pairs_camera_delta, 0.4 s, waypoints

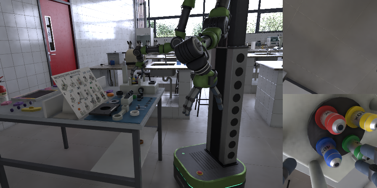R -45 -161 1753, -31 93 21, -76 -11 -64, 84, tips 0 -55 145, 12 49 147, -12 42 146. L 240 57 735, 4 96 27, 97 -11 23, 126, tips 0 75 145, 12 -74 147, -12 -74 147. Base. Camera 438, -4 -96 -27

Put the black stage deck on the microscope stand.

R: position x=+0 y=-33 z=-26 rotation rx=+0.2 ry=+0.6 rz=-2.3 grip=+12 thumb thumb_x=+0 thumb_y=+3 thumb_z=-1 index index_x=+0 index_y=+0 index_z=+0 middle middle_x=+0 middle_y=+24 middle_z=-2 | L: position x=+0 y=+0 z=+0 | base forward=+0 left=+0 turn_left=+0.0
